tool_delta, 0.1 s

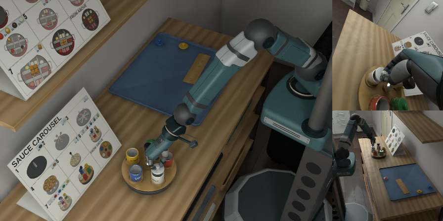R -30 1340 994, 0 100 0, -91 0 -42, 4, tips 16 32 124, 17 57 125, 7 45 63. Base. Camera 1473, 0 73 69, 100 0 0

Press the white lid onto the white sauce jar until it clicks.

R500501507500500500496t501510497i501490497m500500500 B500500500
